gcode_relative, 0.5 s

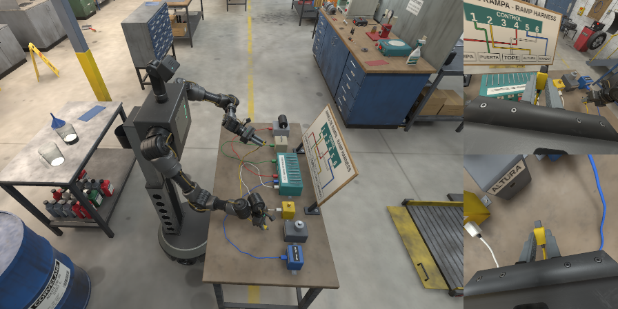R 588 -362 937, 24 -9 -97, -37 -93 0, 19. L 570 28 1201, 87 -38 -33, -39 -92 5, 19. Base. Camera 481 -1025 2163, -6 70 -71, 100 6 -2

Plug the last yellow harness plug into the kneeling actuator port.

T1 G91 G1 X42.0 Y-6.0 Z-8.5 A-0.1 B-0.2 C18.3 S0.0
T2 G91 G1 X16.8 Y35.3 Z-88.9 A7.4 B14.6 C12.7 S0.0
